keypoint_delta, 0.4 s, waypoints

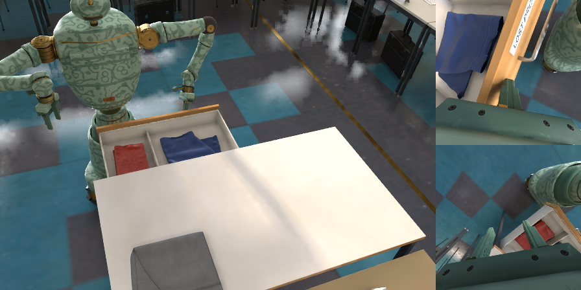R -672 1157 1295, 0 100 -2, 20 2 98, 60. L -128 1412 1681, -11 84 -53, -43 44 79, 0. Base. Camera 2150, 3 70 71, 100 -4 0

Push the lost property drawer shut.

R500500500 L502501494501499499501499499 B500500500
